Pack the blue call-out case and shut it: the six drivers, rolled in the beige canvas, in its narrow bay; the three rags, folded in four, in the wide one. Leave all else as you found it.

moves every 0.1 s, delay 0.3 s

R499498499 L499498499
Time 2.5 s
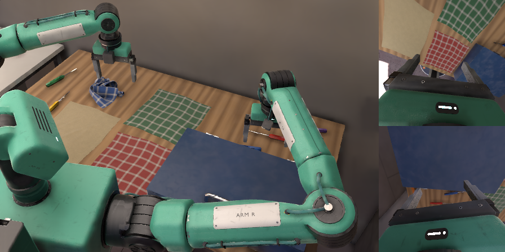C544 R558698440500600499402500517110e569655348 L441682499499600500599501483110e352640474

hold
R500499499500502500500
R503500498501504501500
R506502498501506501500
R508503498501508502500
R510505498502511502500
R512507498502513503500 L498499499
R513509499501515504500e505521498
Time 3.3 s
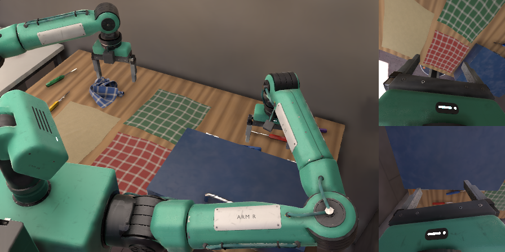C544 R560699439498600500403498524110e570657348 L441682499499600500599501483110e352640474

R513511500501516504500e505523499
R513513501501517505500e505525500
R511515503500518505500e506530505
R509518506500519506500e506533508
R508520510499520506500e505533511
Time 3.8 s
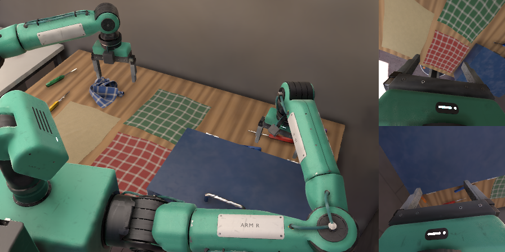C544 R568705439492600504414491549110e572667346 L440683499499600500599501483110e352640474

R505520514498520506500e504533516
R502521517498519506500e504534519
R499520520497519505500e502531523 Le503501501
R495519524496519504500e502527528
R491516531496519504500e500527535
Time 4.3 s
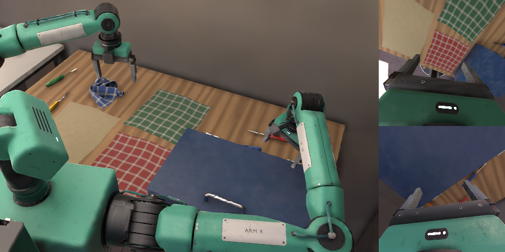C544 R573716445482598507439483577110e575683350 L440682499499600500599501483110e351640474

R488514535495518503500e499521539
R486511534494516502500e497515539
R485506533495515501500e496510538
R485504531494513499500e494506538
R486501530494511498500e493502540
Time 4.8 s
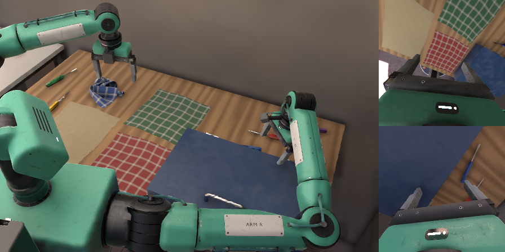C544 R570727460477597506470487594110e575696365 L440683499499600500599501483110e351640474

R487498528494510498500e493495537
R490496525493509497500e492492536
R492493521493508495500e492487533
R494491518493508495500e491487530
R496488516494507495500e491485526
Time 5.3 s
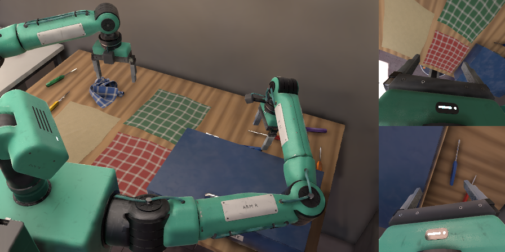C544 R563729477480598499492499600110e573698386 L440683499499600500599501483110e351640474

R498488514495506494500e491485525
R499487511495506494500e492485521
R500486510496505494500e492484519 Le502502501
R501486508497505495500e492486517 L499498499
R500487506497504495500e493487512
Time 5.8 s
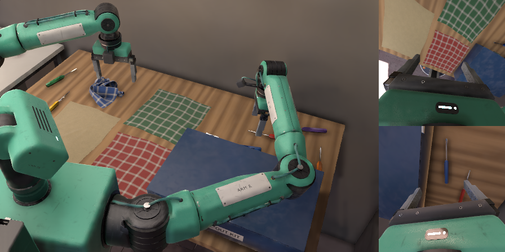C544 R562725487488599489506512599110e569690401 L440683499499600500599501483110e351640474

R500489504498504496500e494490511 Le502503502
R500490503499503497500e495492509
R501493501499502498500
hold
R499497499500500499500
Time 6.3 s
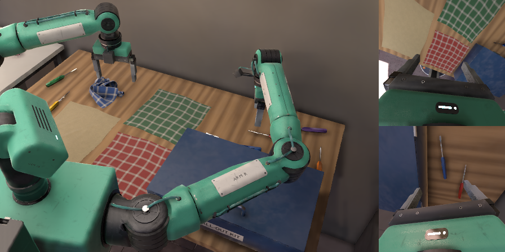C544 R562719491495599483516517597110e565681408 L440683499499600500599501483110e351639474

hold
hold
hold
hold
hold
R498497498
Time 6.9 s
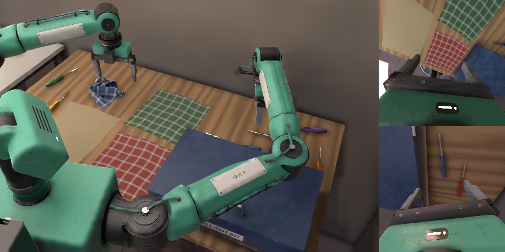C544 R563718492497598483517517597110e564680409 L441682499499600500599501483110e352640474

R497496498
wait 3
R499500499 L493501502
R499501499500500500494e499498502 L486504505500501500495
R499503499e499498501 L478507508500502500500
R499503498501500500495 L473510510500502500495
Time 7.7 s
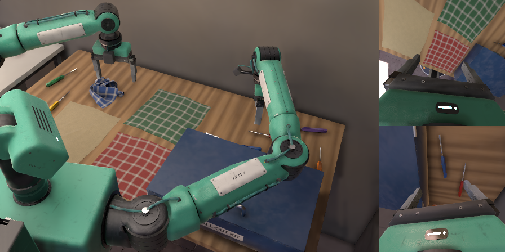C544 R562717491497598483517517597110e565680409 L440682499499600500599501483110e352640474

R499506498 L467513513500502499500
R499507498501500500495 L463515515500503499495e470513503
R499508498501500499500 L459516516500503500500e467512500
R500508497502500499494 L459516515501503500495
R500508497 L460516515500503500500
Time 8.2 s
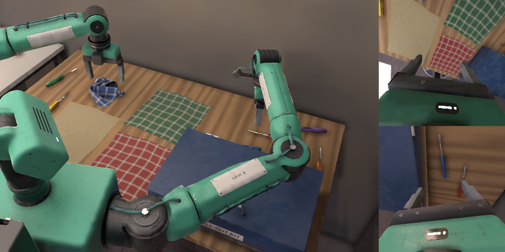C544 R563720491497599484517517597099e565680408 L429688504499600500598501480100e341645475

R499508498501500500495 L460516517500503500495
R499508499 L460516517500503500500
R499507498501501500494 L459517516500503500495e475513495
R499507497 L459516516501503500500
R500507497501500500495 L460515516501503500494
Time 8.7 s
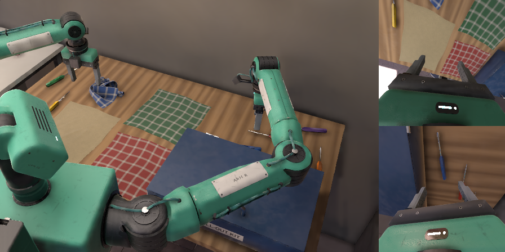C544 R563726490498599486517515597083e566682406 L408697514500600500597500474085e323652474

R499508498501500500500 L460515516500503500500
R499508499501500500494 L460516516500503500495
R499508498 L460517516500503500500e482512494
R499507498501500500495 L460517516500503501495
R500508498 L460516516501503500500
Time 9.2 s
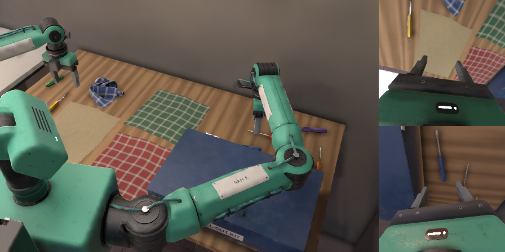C544 R563731490498599487518513598072e567684404 L386707524500600500595500468074e309659471

R500508498501500499494 L462517516501503500495
R499508498502500499500 L465521515500503500500
R500508498502500500495 L469524514500502500493e493512498
R500508498 L476530512
R500507498501500500496 L482533510500501500495
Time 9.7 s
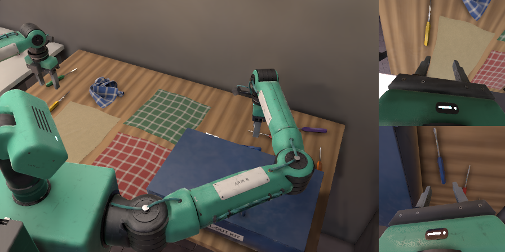C544 R563736489498599489518512598055e568686402 L365717533500600500593500463059e298666467

R500507498 L488534508
R499505498 L491529507501500500497
R499503498 L494522504
R500502498 L496515502
L498507501
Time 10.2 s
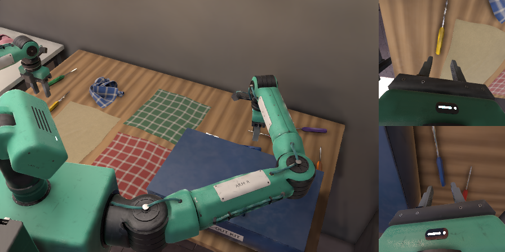C544 R563741488498600491518509598046e569688400 L353734540501600499592499460047e295674467

R500499499501500500497 L499501500
R499498499501500500497
R499498499
hold
hold
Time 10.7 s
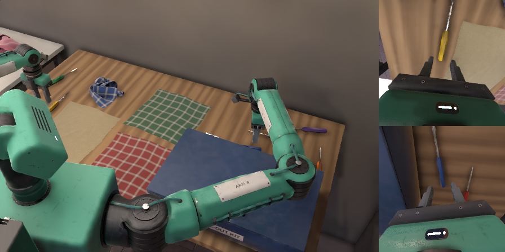C544 R563743488498600491518509598045e569688400 L352742542501600500592500460044e295678467

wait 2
L499497498
Le503497502
hold
L500498499
hold
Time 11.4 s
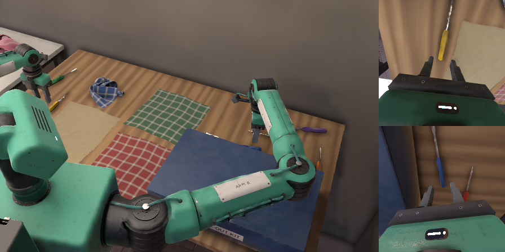C544 R563743488498600492518509598043e569688399 L351742542501600500592500460044e295678467

R500499499 L500500499
R500503499 L499505499
R500509498500501500497 L499510499500500501497
R499515498500501500497 L500516499
R499518498 L501520499
R500520498 L500522499500501499500
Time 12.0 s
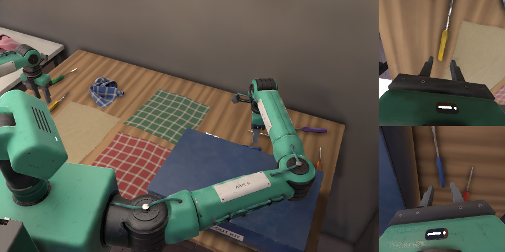C544 R563744488498600492518508598043e569689399 L352743542501600500592500460044e295677467

R500519497 L499522499500501500497
R499515498 L499518500
R499512498500501499497 L500513499
R499506499500501499497 L500506499
R499500499500500500500
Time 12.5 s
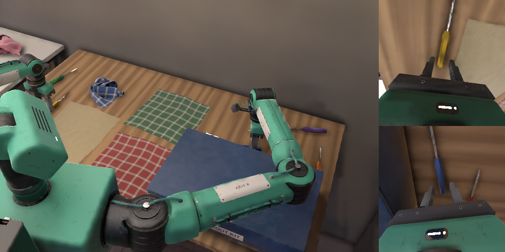C544 R563754487498600492519509598040e569692399 L352754542500600500591500459038e296682468

hold
R500498499
R500498499500500500472 L500498499500500499471
hold
L499499499500500500500
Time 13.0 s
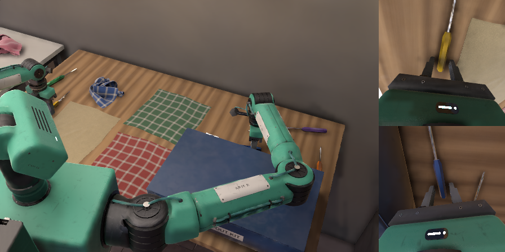C544 R563758487498600491519509598037e569693399 L352758542500600500591500459038e296684468

hold
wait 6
R499493500 L499492499
R500488500 L499485499e502493501
R500482500 L500476499e501490500
R500478501 L501471498500501500500e501491500
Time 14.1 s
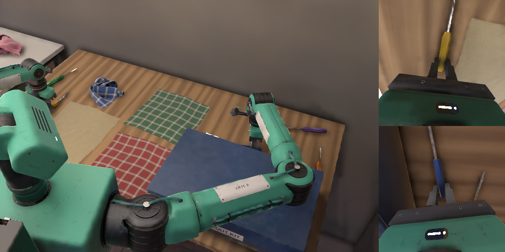C544 R563758487498600491519509598018e569693399 L352758542500600500591500459018e296684468

R499473501 L501473495500505500500e500491499
R500470501 L501478493500508500500
R500467502 L501485490500512500500
R499467502 L503493488500515500500
R499467502 L503498487500516500500
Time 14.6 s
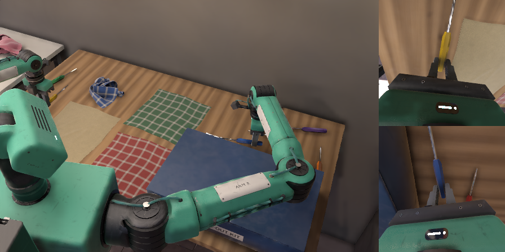C544 R563749488498600491519509598018e569690399 L352747541500600500590500456018e295679467

R498469502 L503499487500517500500
R495472501 L503499487500517500500
R491475501500501500500e497490506 L503500487500517500500
R485482502500502500500 L504500487500517500500
R479489503500502500500 L504499486500517500500
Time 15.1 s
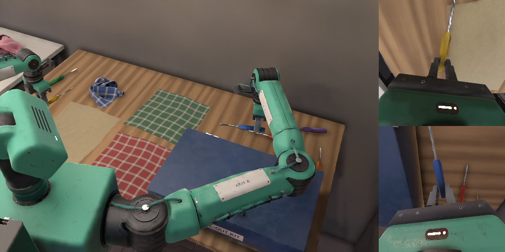C544 R563732489498600491519509598018e568686401 L354743535500600500575500434018e292678465

R474495503500503500500 L503500486500517500500
R470496503500503500500 L503499487500516499500
R468497502500503500500 L503499487500516499500
R469498502500503500500 L504499487500517500500
R469499503500503501500 L504499487500517500500
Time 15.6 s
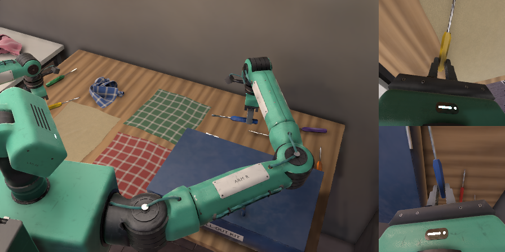C544 R554725491498600491523509597018e567682404 L356744528500600500550500413018e289678463

R468499503500503501500 L504499486500517500500e499498498
R469498503500504500500e492499514 L503499486500517500500
R469498503501503500500e492495514 L503498487500516500500
R469497502501503500500 L503498487500516500500
R469499502500503500500 L504500487500517500500
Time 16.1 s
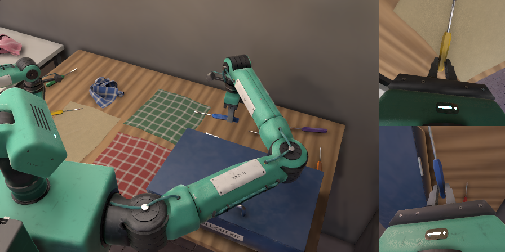C544 R537725494497600491528509595018e564683410 L358745521500600500520500402018e287678461

R469499503500503501500 L504499487500517500500
R469499503500503501500 L504499487501517500500
R469498502500504500500 L503499487501517500500
R469498502500504500500 L503500487500516500500
R469498503500503500500 L503505488499514500500
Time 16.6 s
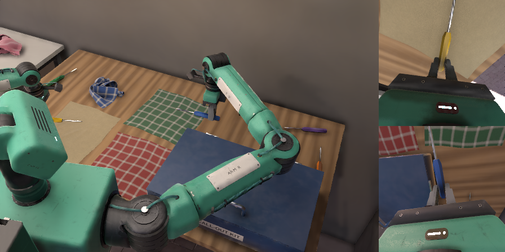C544 R520725496497600492534509594018e561682417 L359745514500600499488499401018e285678459

R470499503501503500500 L503511490500512500500
R473499502501503500500 L502518493500508500500
R478498501500502501500 L501522496500504500500
R483498501500501501500 L501520498e502506503
R489499501500501500500 L500515499
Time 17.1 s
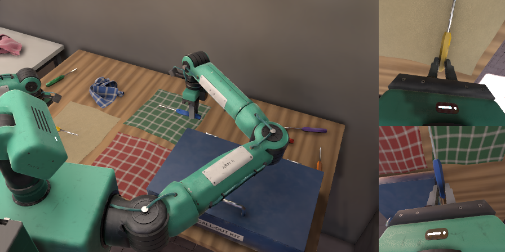C544 R504725498497600492540508591018e555682425 L361748508500600500460500408018e283680458

R494499499500501500500 L500507499
hold
hold
hold
hold
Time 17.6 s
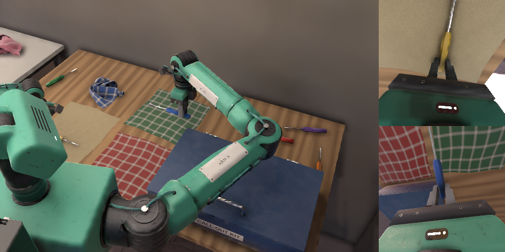C544 R495725499496600492543509590018e552682429 L361758508500600500457500410018e284683458

hold
R501498499
L501498499
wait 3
L500498499500500500512
hold
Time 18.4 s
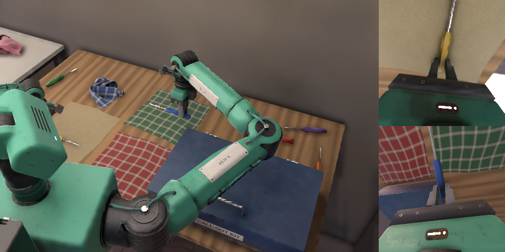C544 R496725499496600492543509590018e552682429 L362757508500600500457500410018e284683459

hold
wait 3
R494500498 L500494499
R486501496 L500489499
R478501495 L500485499
R471501494 L500481499
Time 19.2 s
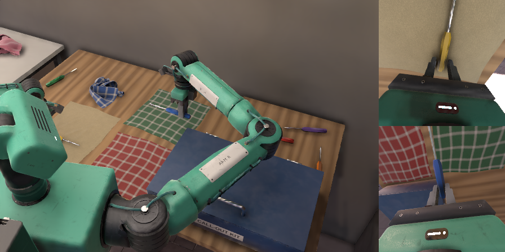C544 R496725499496600492543509590018e552682429 L362757508500600500457500410030e284683459

R464503493e485499515 L500476499
R459504491 L500472499500500500503e501491500
R456503491 L499472499e500489499
R456504491 L498472501
R457505491 L496475504500500500500
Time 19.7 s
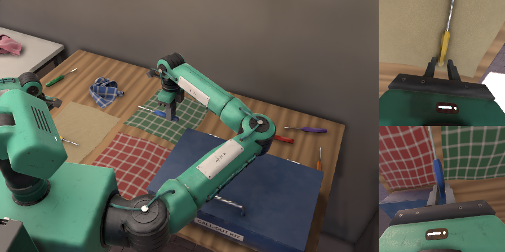C544 R482727497496600492543509590018e547682434 L362749508500600500457500410030e283680458

R457504491 L495477507
R456504491 L492480510
R456504491 L489483513500500500503
R456504491 L487485516
R457504491 L486486518
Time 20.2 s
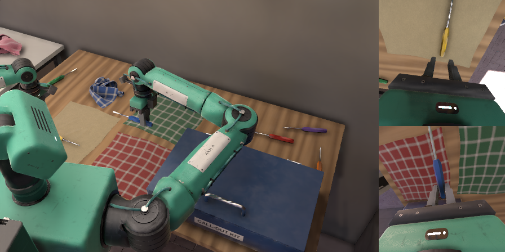C544 R458730493496600492543509590018e536682444 L360736510500600500457500410033e283675457

R457504491 L485486518
R457505492 L485486518
R457507494 L485487518e504495503
R458509496 L486487519501500500504
R458511497 L486487519
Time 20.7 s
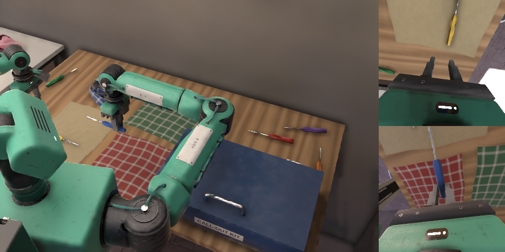C544 R434733490497600492543509590018e520683454 L353728519500600499457500410036e283674457

R458512498 L486486518
R459513499 L485486518
R460513499 L485486518500500500503
R465517499 L486487518
R472521498 L486487517
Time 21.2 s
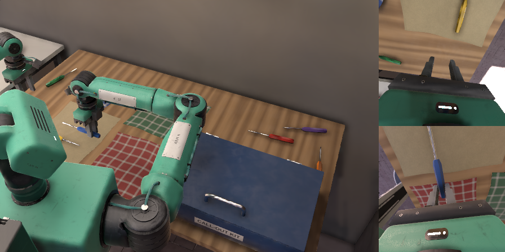C544 R410739488497600492543509590018e499686461 L344722530501600500457500410040e285672458

R483524499 L488488515
R493524499 L491489513
R498520499 L493491510
R500514499 L495493506
R500507499 L497496502
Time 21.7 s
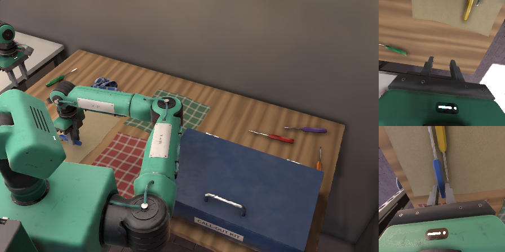C544 R393750489497600492543509590018e483692464 L336716540501600499457500410043e288670461

Le503499503
hold
hold
hold
L501498499
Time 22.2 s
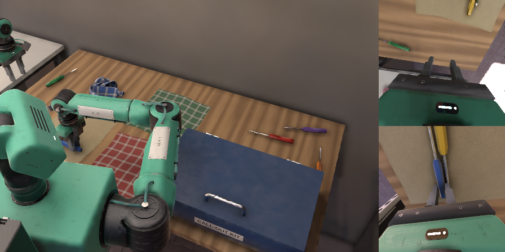C544 R392757489496600492543509590018e482696464 L334714544501600499457500410043e290669462

hold
L502498499
hold
hold
hold
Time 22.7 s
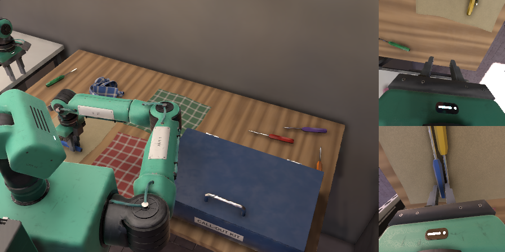C544 R392757489496600492543509590018e482696464 L334714544501600500457500410043e290669462

R501499499500500500510
hold
hold
hold
hold
hold
